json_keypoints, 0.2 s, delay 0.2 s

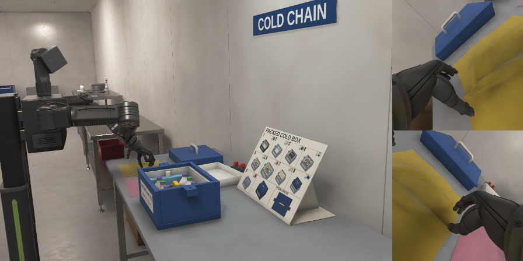R 497 28 45, 0 0 -100, 100 3 0, 30, tips 12 18 104, 20 60 105, 6 61 105, -8 34 56, -18 33 50. L 491 241 45, 0 0 -100, -100 -4 0, 81, tips 12 11 103, 17 -87 105, 3 -90 105, -10 -85 104, -24 -83 88. Base. Camera 120 -1801 563, 33 92 -18, 94 -35 -4
{"right": {"points": [497.7, 28.3, 165.2, 472.5, 27.5, 45.2, 522.4, 28.9, 45.1], "thumb": [12.5, 18.0, 104.2], "index": [20.3, 60.3, 105.4], "middle": [5.8, 60.8, 104.9], "ring": [-8.1, 33.8, 55.7], "little": [-18.1, 33.0, 49.6]}, "left": {"points": [490.8, 240.7, 165.4, 440.7, 238.7, 45.3, 541.2, 242.5, 45.4], "thumb": [12.3, 10.5, 102.9], "index": [17.4, -86.9, 105.0], "middle": [3.1, -89.7, 105.4], "ring": [-10.3, -85.3, 103.7], "little": [-23.8, -83.0, 88.3]}, "base": [0.0, 0.0, 0.000]}

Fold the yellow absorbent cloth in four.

{"right": {"points": [497.6, 28.2, 165.2, 463.2, 27.2, 45.3, 531.5, 29.1, 45.2], "thumb": [12.5, 4.0, 106.3], "index": [19.2, 75.5, 107.4], "middle": [4.8, 71.9, 106.9], "ring": [-8.1, 32.8, 69.7], "little": [-17.1, 31.0, 57.6]}, "left": {"thumb": [12.4, 11.0, 102.8], "index": [17.4, -88.8, 104.2], "middle": [2.9, -89.5, 105.0], "ring": [-10.7, -90.3, 102.1], "little": [-23.8, -88.0, 85.3]}, "base": [0.0, -0.1, 0.000]}
